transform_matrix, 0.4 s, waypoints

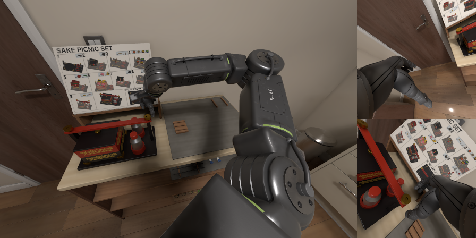R 482 -223 1020, 0 1 -100, 100 -9 0, 56, tips 12 5 104, 20 74 105, 5 74 105, -8 35 52, -18 33 46. L 428 342 1162, 0 0 -100, -100 0 0, 81, tips 13 10 103, 18 -89 104, 3 -90 105, -11 -90 102, -24 -88 86. Base. Head -42 43. Camera 114 -56 1328, 54 -50 -68, -67 -74 0
right matrix: 0.093 0.996 0.001 0.482 0.996 -0.093 0.007 -0.223 0.007 0.001 -1.000 1.020; gripper: 0.056; thumb: 0.012 0.005 0.104; index: 0.020 0.074 0.105; middle: 0.005 0.074 0.105; ring: -0.008 0.035 0.052; little: -0.018 0.033 0.046
left matrix: 0.001 -1.000 -0.002 0.428 -1.000 -0.001 0.000 0.342 0.000 0.002 -1.000 1.162; gripper: 0.081; thumb: 0.013 0.010 0.103; index: 0.018 -0.089 0.104; middle: 0.003 -0.090 0.105; ring: -0.011 -0.090 0.102; little: -0.024 -0.088 0.086
base: 0.000 0.000 0.000
head: -0.739 0.744

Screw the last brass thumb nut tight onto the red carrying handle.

right matrix: -0.078 0.997 -0.003 0.502 0.997 0.078 0.006 -0.199 0.006 -0.003 -1.000 1.068; gripper: 0.081; thumb: 0.013 -0.010 0.103; index: 0.020 0.089 0.104; middle: 0.005 0.090 0.105; ring: -0.008 0.034 0.054; little: -0.017 0.033 0.050
left matrix: 0.001 -1.000 -0.002 0.429 -1.000 -0.001 0.001 0.342 -0.001 0.002 -1.000 1.162
head: -0.738 0.744
